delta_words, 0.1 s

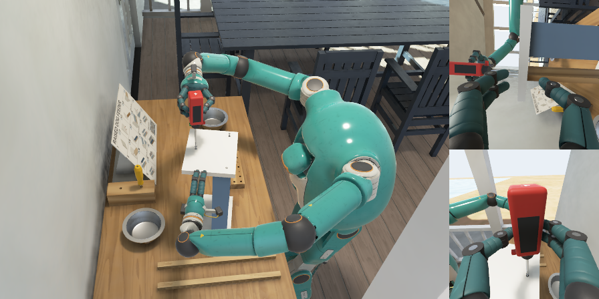R -61 740 968, 12 17 -98, -99 -3 -12, 35, tips 0 -23 143, 12 29 147, -12 30 147. L -44 915 824, 10 0 100, 0 100 0, 49, tips 0 33 145, 12 -33 147, -12 -32 147. Base. Camera 1283, 2 68 73, 100 -4 0

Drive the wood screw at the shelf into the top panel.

R left 1 down 12 near 1 tipaway 1 close 15t500535481i500466487m500467487 L right 0 close 1t500500500i500500500m500500500 B500500500
